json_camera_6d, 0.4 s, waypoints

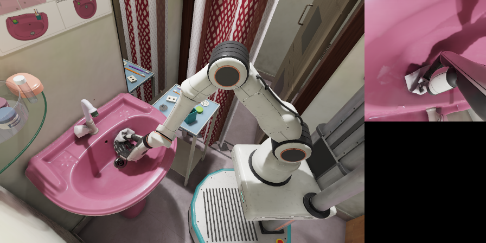R -295 91 1009, -82 -33 46, -15 91 39, 0, tips 21 54 177, 26 73 179, 5 69 176, -18 69 173, -39 72 155. Base. Camera 1572, 7 -65 -75
{"arm": {"position": [-0.295, 0.091, 1.009], "rotation": [0.546, -0.254, 0.798, -0.150, 0.908, 0.392], "gripper": 0.000, "thumb": [0.021, 0.054, 0.177], "index": [0.026, 0.073, 0.179], "middle": [0.005, 0.069, 0.176], "ring": [-0.018, 0.069, 0.173], "little": [-0.039, 0.072, 0.155]}, "base": [0.000, 0.000, 0.000]}

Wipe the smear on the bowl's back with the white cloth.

{"arm": {"position": [-0.309, 0.087, 0.992], "rotation": [0.545, -0.248, 0.801, -0.152, 0.910, 0.385], "gripper": 0.000, "thumb": [0.026, 0.090, 0.162], "index": [0.027, 0.051, 0.169], "middle": [0.006, 0.063, 0.173], "ring": [-0.018, 0.069, 0.173], "little": [-0.039, 0.072, 0.155]}, "base": [0.000, 0.000, 0.000]}
